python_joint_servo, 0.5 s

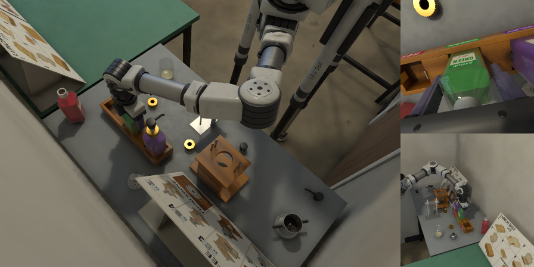R joints -31 103 100 105 80 77 -70, 703 -172 92, 1 0 -100, 3 100 0, 72. Torso joints 630. Base. Camera 908 269 899, -36 -27 -89, -69 72 6
arm.servo_j([-0.544, 1.805, 1.740, 1.838, 1.390, 1.349, -1.228])
arm.gripper.move(0.072)
torso.move(0.630)
base.move(0.000, 0.000, 0.000)

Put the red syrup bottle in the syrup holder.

arm.servo_j([-0.552, 1.888, 1.612, 1.784, 1.269, 1.471, -1.055])
arm.gripper.move(0.080)
